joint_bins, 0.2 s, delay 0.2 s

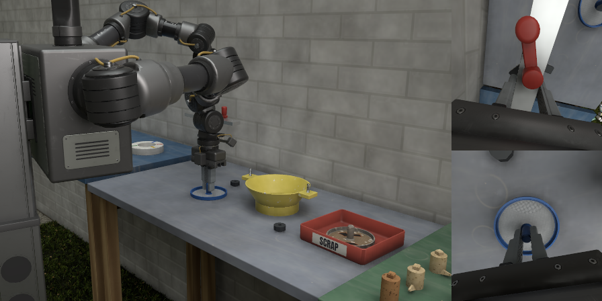R joints 96 -23 -118 69 -64 16 -11, 473 123 28, 0 0 -100, 26 -97 0, 14. L joints 121 33 -132 85 -69 28 62, 585 356 197, 0 0 -100, -97 -25 0, 35. Torso joints 697. Base. Camera -201 -1177 508, 48 84 -24, 87 -49 0

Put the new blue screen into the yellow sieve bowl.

139 131 136 134 122 134 130 17 128 128 128 128 128 128 128 61 128 128 128 128
